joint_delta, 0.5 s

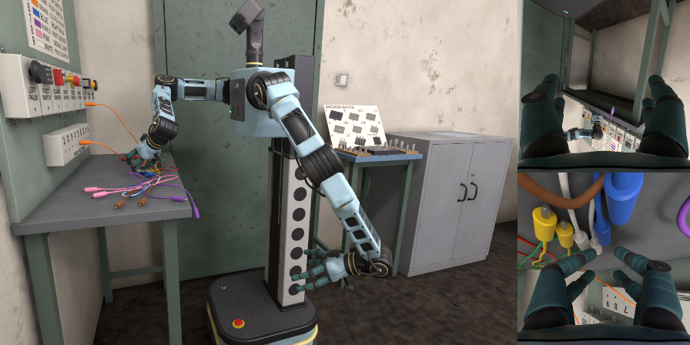R joints 94 8 -117 100 62 -103 57, 471 -101 856, 46 -58 -67, 79 62 1, 22, tips 17 -17 129, 19 21 131, -19 21 131, -19 -21 131. L joints -14 50 -117 42 67 98 -97, 2 366 604, 64 -67 -39, 68 72 -12, 112, tips 19 66 131, 19 -66 131, -19 -66 131, -19 66 131. Torso joints 643. Base. Camera 420 1070 1101, -34 -91 -24, -94 34 2

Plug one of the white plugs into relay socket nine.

R489503490503491509509509t503491503i500500500m500500500r500500500 L504507499513498497495500t500500500r500500500 T499 B500500500
